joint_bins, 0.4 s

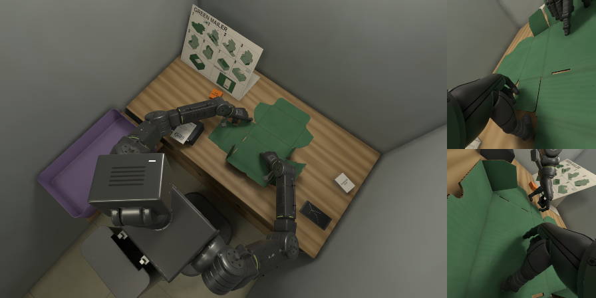R joints 36 26 -56 77 66 -51 -37, 512 -65 31, 0 1 -100, 39 92 1, 62, tips 13 -12 102, 13 88 104, 5 37 62, -9 34 56, -18 33 50. L joints 37 29 -50 64 69 -38 -32, 592 162 24, 7 -7 -99, -73 67 -10, 29, tips 13 -10 91, 13 -68 91, 5 -37 62, -8 -34 56, -18 -32 50. Torso joints 804. Base. Camera 131 -141 1223, 23 22 -95, 70 -72 1

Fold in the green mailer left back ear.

128 128 128 128 128 128 128 149 128 128 128 128 128 128 128 128 128 128 128 128 128 128 128 129 125 127 126 124 129 131 94 128 128 128 128 128 128 128 128 128 128 128 128 128 128 128 128 128 128 128
